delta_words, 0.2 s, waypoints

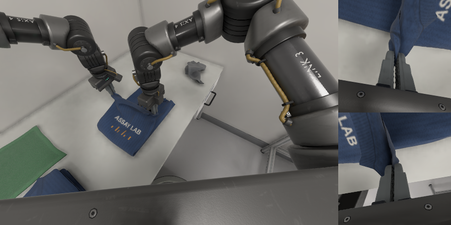R -66 452 326, 1 100 -4, 54 3 84, 2. L -291 453 446, -5 99 12, -54 8 -84, 5. Base. Head -5 55. Camera 1351, 0 82 57, 100 0 0

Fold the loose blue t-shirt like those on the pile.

R right 20 down 30 away 30 tipaway 0 close 2 L right 20 down 30 away 30 tipnear 3 tipright 2 open 2 B500500500 E501500
